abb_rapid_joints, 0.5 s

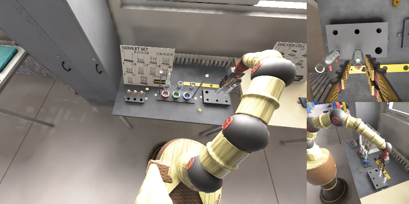R joints 16 42 25 62 0 50 -27, 728 -201 899, 0 0 -100, -19 98 0, 36. Torso joints 268. Base. Camera 39 206 1737, 40 12 -91, 29 -96 0
MoveAbsJ [16.2,42.5,25.0,61.7,0.1,50.5,-27.3], vmax, fine, tool0;
g_MoveTo 36.3;
Set_torso [267.8];
Set_base [0.0,0.0,0.0];

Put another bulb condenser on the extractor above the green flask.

g_MoveTo 14.3;
Set_base [-0.1,0.0,0.0];
